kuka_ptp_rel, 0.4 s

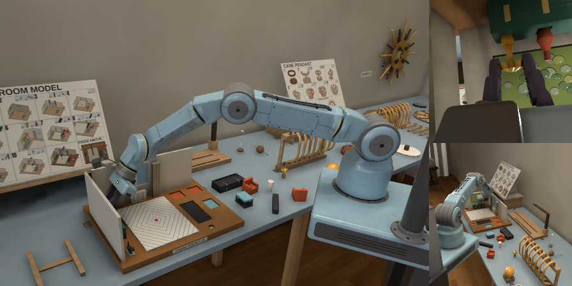R joints -19 75 -4 53 46 36 90, 780 294 76, 36 50 -79, -83 56 -3, 25. Torso joints 587. Base. Camera 176 1079 702, 30 -87 -40, -93 -35 7

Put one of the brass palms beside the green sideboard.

PTP_REL {A1 0.99, A2 0.70, A3 1.22, A4 -0.43, A5 0.71, A6 0.31, A7 -1.36}
GRIP(0.0)
